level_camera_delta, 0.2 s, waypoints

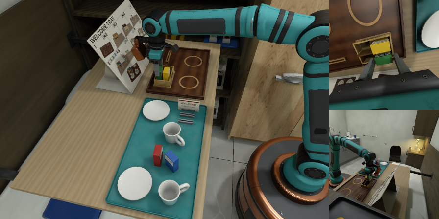R -51 640 825, 0 100 0, -21 0 -98, 53. Camera 727, -3 74 67, 100 4 0

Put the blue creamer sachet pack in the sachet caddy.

R501474494500501501500
